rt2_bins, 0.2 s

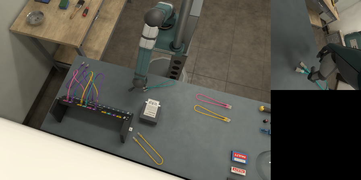R 76 412 886, -35 -2 -94, 41 -90 -13, 24, tips 16 20 106, 17 74 107, 6 44 74. Base. Camera -76 933 2090, 16 -34 -93, -95 -30 -5

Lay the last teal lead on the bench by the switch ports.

0 114 130 120 127 127 137 191 128 128 128 128 128 128 128 128 128 128 128 128
